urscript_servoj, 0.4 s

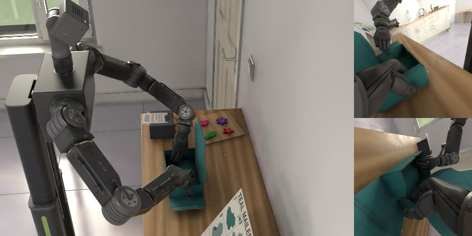R joints 46 49 -81 102 66 -29 -52, 470 -108 53, 44 2 -90, -5 100 0, 21, tips 12 16 105, 13 62 105, 5 36 63, -9 34 55, -18 33 50. L joints 44 36 -73 76 106 -66 -64, 411 107 23, -35 -6 -94, 2 100 -7, 3, tips 13 -31 104, 17 -47 105, 3 -47 105, -10 -46 102, -23 -44 91. Torso joints 891. Base. Camera 363 -1424 1397, 4 80 -60, 100 -6 -2
servoj([0.8085, 0.8486, -1.4112, 1.7802, 1.1505, -0.5130, -0.9096]) # right
rq_move(189) # right
set_thumb([0.012, 0.016, 0.105]) # right
set_index([0.013, 0.062, 0.105]) # right
set_middle([0.005, 0.036, 0.063]) # right
set_ring([-0.009, 0.034, 0.055]) # right
set_little([-0.018, 0.033, 0.050]) # right
servoj([0.7735, 0.6296, -1.2659, 1.3261, 1.8446, -1.1444, -1.1200]) # left
rq_move(245) # left
set_thumb([0.013, -0.031, 0.104]) # left
set_index([0.017, -0.047, 0.105]) # left
set_middle([0.003, -0.047, 0.105]) # left
set_ring([-0.010, -0.046, 0.102]) # left
set_little([-0.023, -0.044, 0.091]) # left
set_torso([0.891])
set_base([0.000, 0.000, 0.0000])

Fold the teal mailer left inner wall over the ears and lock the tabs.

servoj([0.8205, 0.8302, -1.4375, 1.7381, 1.1697, -0.4865, -0.9342]) # right
rq_move(199) # right
set_thumb([0.012, 0.020, 0.105]) # right
set_index([0.013, 0.059, 0.105]) # right
set_middle([0.005, 0.037, 0.063]) # right
servoj([0.7724, 0.6278, -1.2658, 1.3216, 1.8447, -1.1436, -1.1224]) # left
rq_move(255) # left
set_thumb([0.015, -0.066, 0.083]) # left
set_index([0.016, -0.024, 0.093]) # left
set_middle([0.003, -0.043, 0.104]) # left
set_ring([-0.010, -0.044, 0.101]) # left
set_little([-0.021, -0.041, 0.090]) # left
